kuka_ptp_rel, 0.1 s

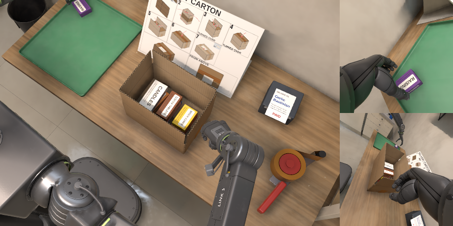R joints 57 90 -54 111 -62 67 131, 414 -345 273, 0 0 -100, 42 91 0, 12, tips 13 27 104, 18 52 105, 3 52 105, -10 52 102, -23 54 92. L joints 66 53 -82 50 106 -39 -33, 624 448 81, 0 0 -100, -96 29 0, 70, tips 13 2 105, 17 -81 106, 3 -80 105, -11 -81 102, -23 -81 89. Torso joints 771. Base. Camera 137 -428 1182, 28 23 -93, 63 -78 0

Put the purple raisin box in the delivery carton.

L: PTP_REL {A1 -1.25, A2 -1.54, A3 0.51, A4 -2.46, A5 0.87, A6 0.80, A7 -1.40}
L: GRIP(69.8)
